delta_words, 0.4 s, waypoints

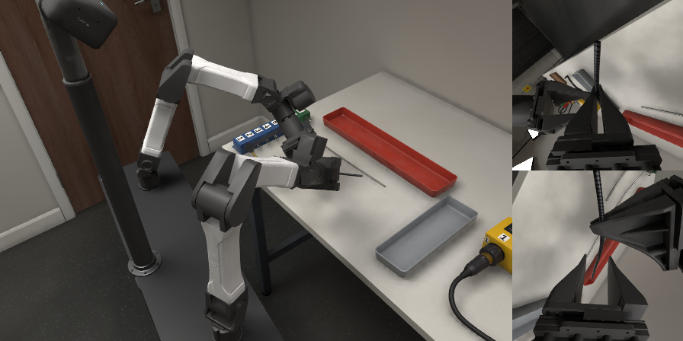R 73 893 1041, 42 62 67, 13 -77 63, 33. L 30 907 1064, 42 67 -61, 10 63 77, 4. Camera 1036, -6 64 77, 100 10 0

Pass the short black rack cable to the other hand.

R right 13 down 17 away 24 cw 2 tipright 1 close 3 L right 0 close 4
